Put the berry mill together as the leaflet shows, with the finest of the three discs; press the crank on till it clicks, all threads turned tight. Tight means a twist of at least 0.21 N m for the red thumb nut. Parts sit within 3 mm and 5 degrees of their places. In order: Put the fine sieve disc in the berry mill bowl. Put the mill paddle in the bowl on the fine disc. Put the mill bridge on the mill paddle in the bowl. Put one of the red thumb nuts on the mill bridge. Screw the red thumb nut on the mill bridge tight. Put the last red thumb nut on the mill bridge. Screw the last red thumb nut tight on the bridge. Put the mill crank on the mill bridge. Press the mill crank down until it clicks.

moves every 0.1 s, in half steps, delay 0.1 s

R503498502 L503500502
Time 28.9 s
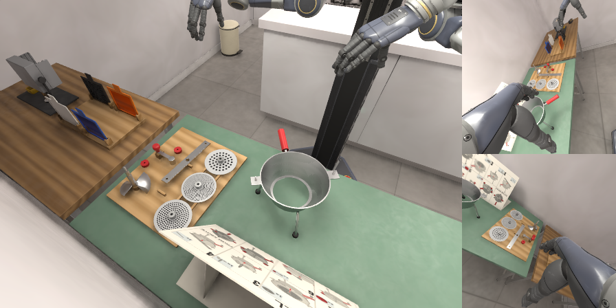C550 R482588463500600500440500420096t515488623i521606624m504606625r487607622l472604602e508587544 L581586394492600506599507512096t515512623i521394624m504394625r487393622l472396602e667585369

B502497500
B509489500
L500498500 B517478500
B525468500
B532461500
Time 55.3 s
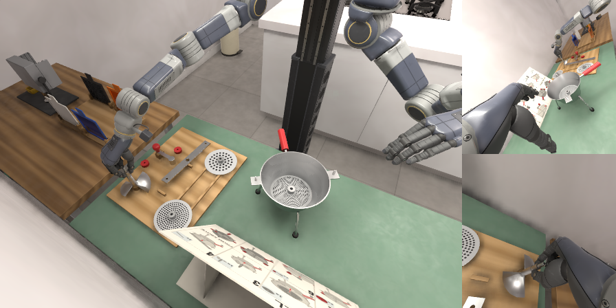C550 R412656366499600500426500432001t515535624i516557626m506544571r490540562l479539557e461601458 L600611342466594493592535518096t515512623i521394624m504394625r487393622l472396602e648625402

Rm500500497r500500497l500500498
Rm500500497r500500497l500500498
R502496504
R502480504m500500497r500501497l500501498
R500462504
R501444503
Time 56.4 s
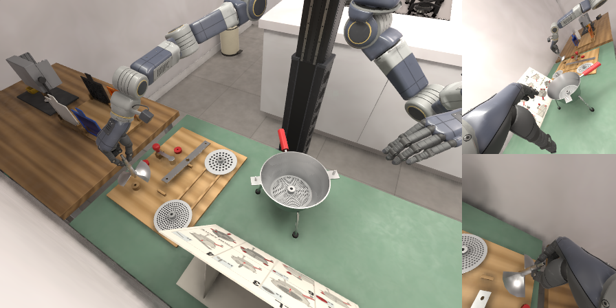C550 R419638365499600500431499428001t515535624i516557626m506544563r490542557l478541551e456595461 L600611342466594493592535518096t515512623i521394624m504394625r487393622l472396602e648625402

R606464488500472500500
R606466488500474500500
R605464490499474497500
R605464490499472497500e509488482
R605464490500472500500e512486481
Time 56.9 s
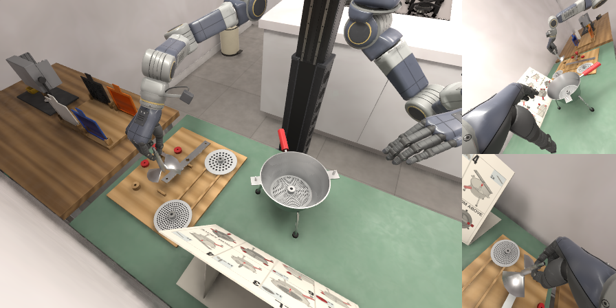C550 R447628361500600500451500413001t515535624i516558626m507545563r490543556l478542550e456595462 L600611342466594493592535518096t515512623i521394624m504394625r487393622l472396602e648625402

R605464490500474500500e516484474
R603466489501474498500
R603464489501472498500
R605464490500472500500
R605466490500474500500
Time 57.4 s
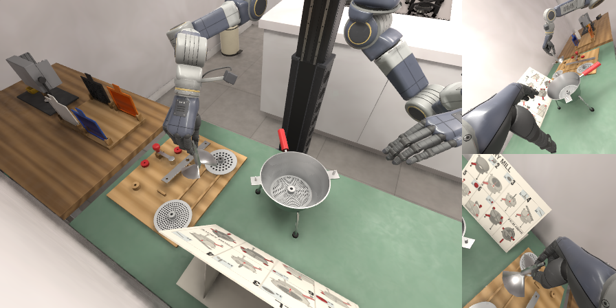C550 R476619358500600500475500403001t515535624i516558626m507545563r490543556l478542550e461591455 L600611342466594493592535518096t515512623i521394624m504394625r487393622l472396602e648625401

R606470488498474499500e534482464
R608476489499474497500e535480465
R608484489501474498500
R608490489500472500500
R609496487498472499500
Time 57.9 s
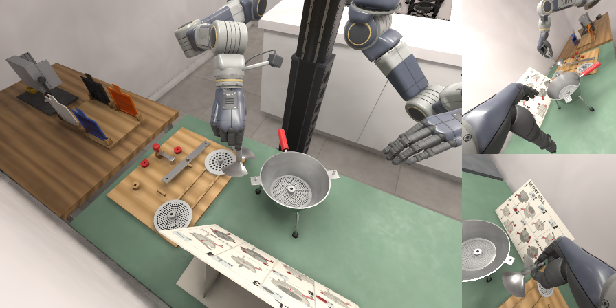C550 R506612354500600500500500400001t515535624i516558626m507545563r490543556l478542550e470587445 L600611342466594493592535518096t515512623i521394624m504394625r487393622l472396602e648625401

R608498489498474499500
R602502490500474500500e555490468
R594506492500474500500
R571518495498478499500
R548530499498482499500
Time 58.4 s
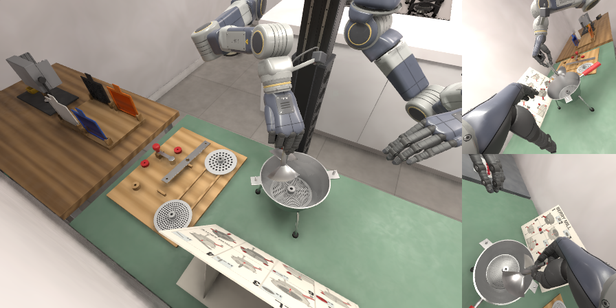C550 R535613350500600500525501403001t515535624i516558626m507545563r490543556l478542550e485586436 L600611342466594493592535518096t515512623i521394624m504394625r487393622l472396602e648625401

R522530499498486499500
R506524501500492500500
R500512504
hold
hold
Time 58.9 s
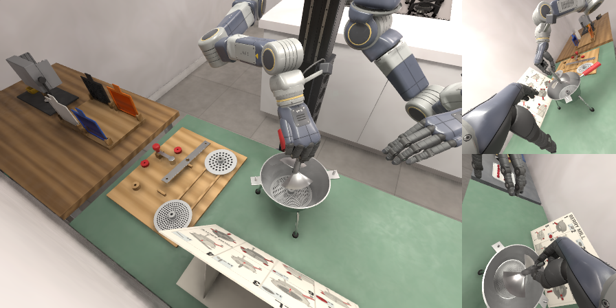C550 R541620349500600500536500407001t515535624i516558626m507545563r490543556l478542550e488590435 L599611342466594493592535518096t515512623i521394624m504394625r487393622l472396602e648625401

hold
hold
hold
hold
R502522501
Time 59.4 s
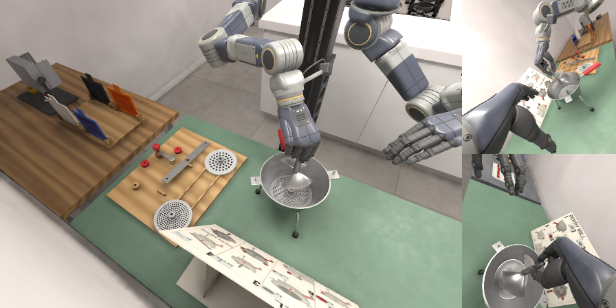C550 R541620349500600500535500406001t515535624i516558626m507545563r490543556l478542550e488590435 L600611342466594493592535518096t515512623i521394624m504394625r487393622l472396602e648625401

R503544499
R502550501
R499546502
R498536503
R500526504
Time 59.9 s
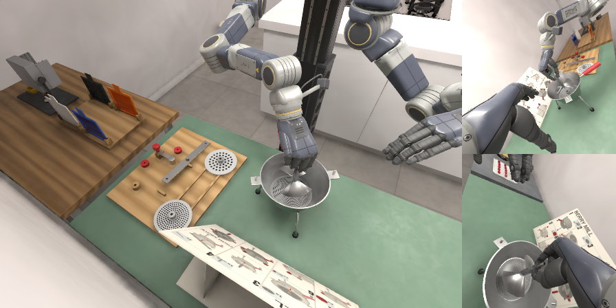C550 R542630348500600500535500407001t515535624i516558626m507545563r490543556l478542550e489596436 L600611342466594493592535518096t515512623i521394624m504394625r487393622l472396602e648625401

R500512504
hold
hold
hold
hold
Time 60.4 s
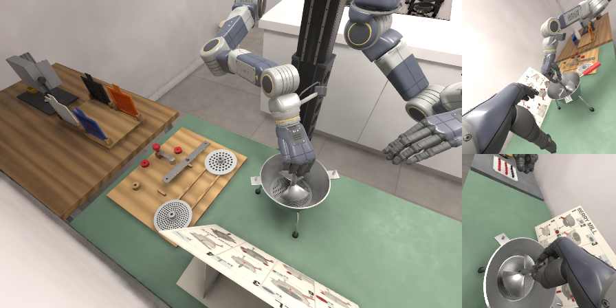C550 R542634349500600500535500406001t515535624i516558626m507545563r490543556l478542550e488598436 L600611342466594493592535518096t515512623i521394624m504394625r487393622l472396602e648625401

hold
hold
R501502503
R501506503e499494502
R498508503e500496500
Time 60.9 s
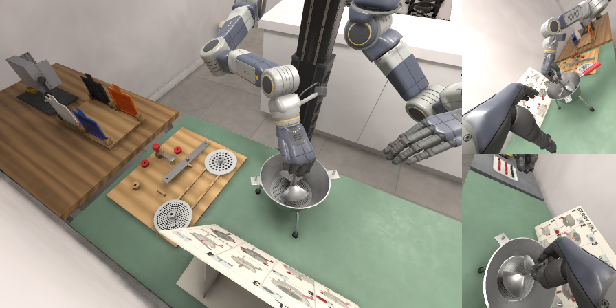C550 R542635348500600500535500407001t515535624i516558626m507545563r490543556l478542550e488598436 L600611342466594493592535518096t515512623i521394624m504394625r487393622l472396602e648625401

R498508503
R500512504
R501512503
R501514503
R500514504
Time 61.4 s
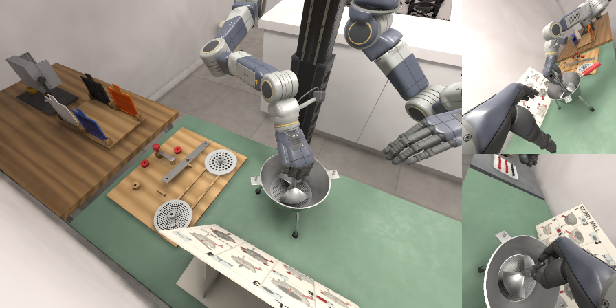C550 R542638348500600500535500406001t515535624i516558626m507545563r490543556l478542550e488599437 L600611342466594493592535518096t515512623i521394624m504394625r487393622l472396602e648625401

R500508504
hold
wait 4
Rt502506498i501494498
R498498503t500500501i500499500
R498496503t500498500i500501500
